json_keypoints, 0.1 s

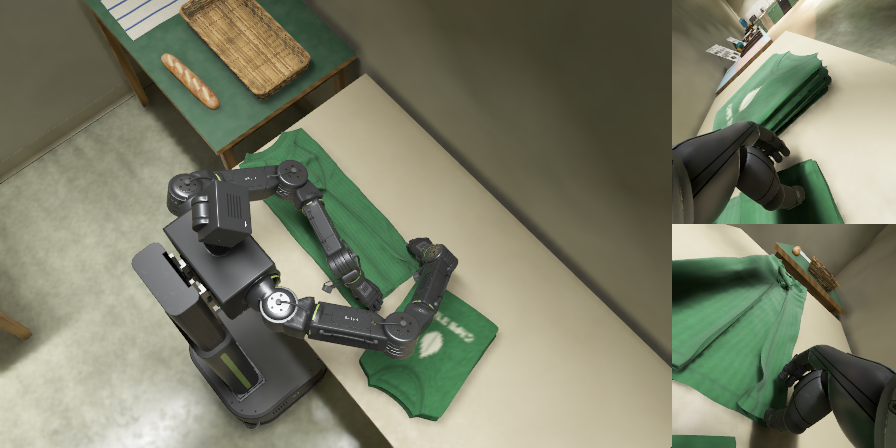R 521 -262 39, -1 -3 -100, 18 98 -3, 37, tips 12 15 104, 18 65 105, 3 65 105, -10 65 102, -23 67 92. L 306 -267 39, -1 5 -100, -20 98 5, 39, tips 12 -13 104, 18 -65 106, 3 -65 105, -11 -66 102, -23 -68 92. Base. Camera -84 -728 2030, 23 33 -92, 77 -64 -4
{"right": {"points": [521.9, -257.8, 159.3, 516.1, -290.0, 40.3, 526.4, -233.5, 38.4], "thumb": [12.5, 14.6, 104.2], "index": [17.7, 64.6, 105.2], "middle": [3.3, 64.8, 105.3], "ring": [-10.5, 64.8, 102.1], "little": [-23.4, 66.9, 91.5]}, "left": {"points": [307.6, -273.0, 159.3, 300.5, -238.0, 40.9, 312.2, -296.1, 37.9], "thumb": [12.4, -13.3, 104.3], "index": [18.0, -65.0, 105.6], "middle": [3.3, -65.4, 105.2], "ring": [-10.6, -65.9, 102.3], "little": [-23.4, -67.7, 91.7]}, "base": [0.0, 0.0, 0.000]}

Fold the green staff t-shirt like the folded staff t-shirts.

{"right": {"points": [522.3, -269.2, 144.9, 518.0, -297.2, 24.8, 527.4, -240.4, 25.0], "thumb": [12.6, 14.3, 104.2], "index": [17.7, 64.8, 105.2], "middle": [3.4, 64.9, 105.2], "ring": [-10.5, 65.0, 102.1], "little": [-23.3, 67.1, 91.5]}, "left": {"points": [307.0, -275.8, 145.4, 300.0, -240.7, 27.1, 311.3, -298.8, 24.1], "thumb": [12.5, -13.1, 104.3], "index": [18.0, -65.2, 105.6], "middle": [3.4, -65.5, 105.1], "ring": [-10.6, -66.2, 102.3], "little": [-23.3, -67.9, 91.7]}, "base": [-0.1, 0.0, 0.000]}
